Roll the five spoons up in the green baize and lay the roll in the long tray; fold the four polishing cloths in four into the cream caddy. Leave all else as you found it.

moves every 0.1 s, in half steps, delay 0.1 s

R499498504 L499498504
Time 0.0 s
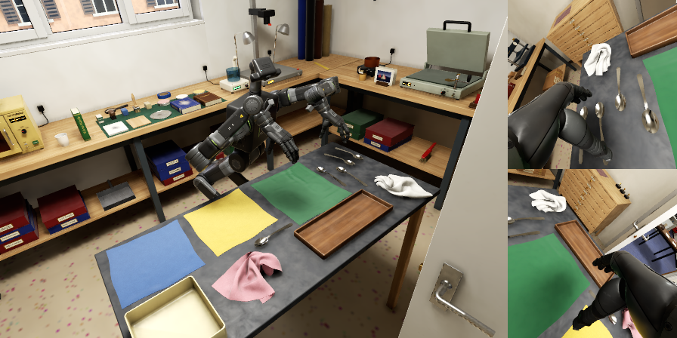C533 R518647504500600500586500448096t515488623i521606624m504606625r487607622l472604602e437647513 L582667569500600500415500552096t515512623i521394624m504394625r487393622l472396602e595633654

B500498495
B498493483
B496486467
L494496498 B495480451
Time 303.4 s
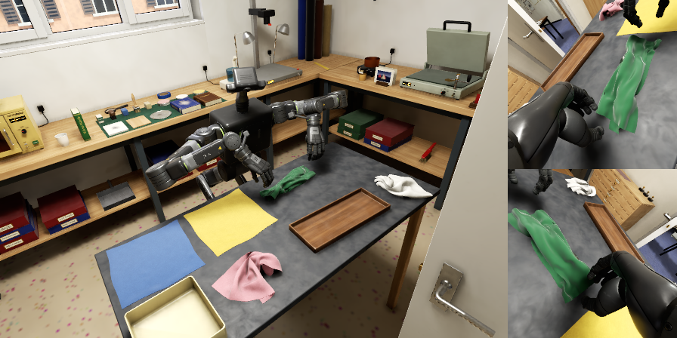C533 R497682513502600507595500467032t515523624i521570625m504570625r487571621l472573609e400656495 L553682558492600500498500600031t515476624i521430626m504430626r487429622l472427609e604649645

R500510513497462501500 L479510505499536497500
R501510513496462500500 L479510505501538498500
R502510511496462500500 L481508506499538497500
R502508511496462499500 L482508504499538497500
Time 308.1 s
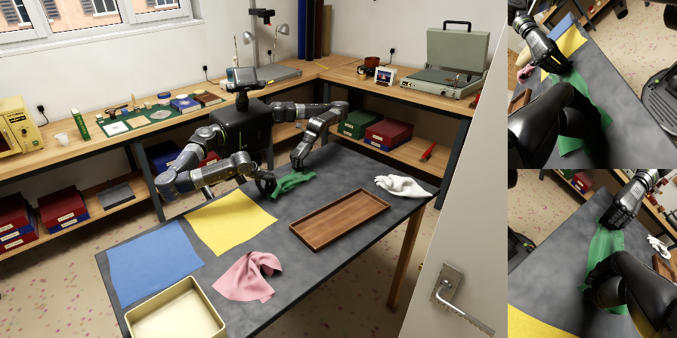C533 R498700521500600500581500559004t515538625i521557626m504556625r487557621l472555609e405667493 L539700561500600500581500559000t515462625i522451625m504451626r488445622l472445609e604661636

Rt500507500i500492499m500495500r500495500l500494500 Lt500492499r500505500l500505500
Ri500495499m500495500r500495500 L499502502t501491499r500505500l500504500
Ri499498499m500494499r500495500 Lt502487495i499507498m500505498r500504500
Rt501504498i499496498r500495500 Lt503474488i498513494m501508495
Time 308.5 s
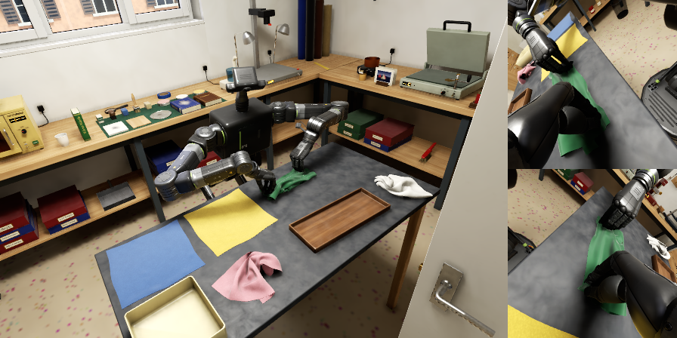C533 R498700521501600500581500558000t514541626i522555627m504553627r487551621l472549610e405667493 L539700561500600500581501559000t514460626i522451625m504451626r488451622l472450609e604661636

R498504499t502522493i498487496m500494497 Lt505461480i497520490m501512493
R498502499t504535485i498480492m501492495 L500504500t505462480
Rt506543479i498476490m501490494 Lt506465482
Ri497476489m501488494 Li496523489
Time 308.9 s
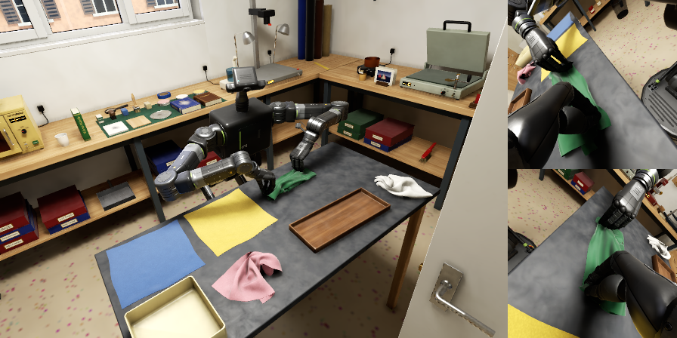C533 R498700521500600500581500559000t514542626i521554627m503553626r487547622l472549609e405667493 L539700560500600500581500559000t515454624i522449626m506453625r488453622l472451609e604661636

R497504501
Rm502488494
R497502501t507537481
hold
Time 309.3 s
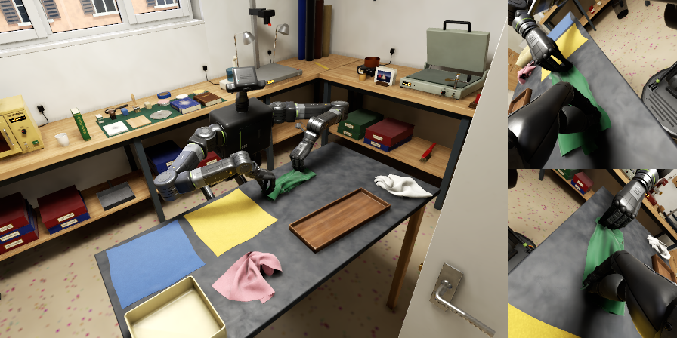C533 R498700520501600500581500558000t513547624i523554627m501553626r487547621l472549609e405667493 L539700560500600500581501559000t515454624i523450626m506453625r488453622l472451609e604661636

hold
hold
R497504501
L499504502
hold
R497502501 L499502502
hold
hold
R497504501
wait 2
R497502501 L499500502
R499498502 L499496502
R499492502 L500490500
R499486502 L498482499
